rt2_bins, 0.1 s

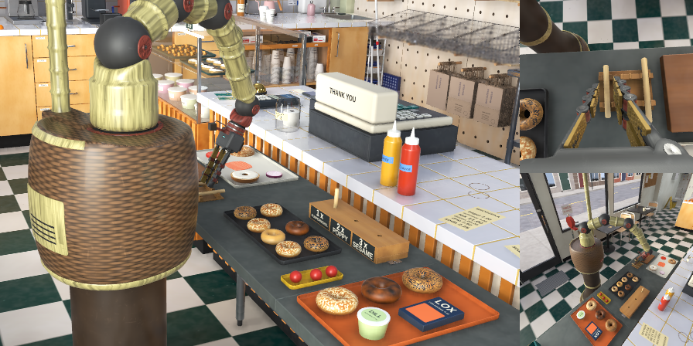R 555 293 909, -45 14 -88, 30 95 0, 26. Base. Camera -839 -1325 1674, 67 67 -33, 71 -70 4

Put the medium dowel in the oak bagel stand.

0 129 128 121 128 127 128 255 128 128 128
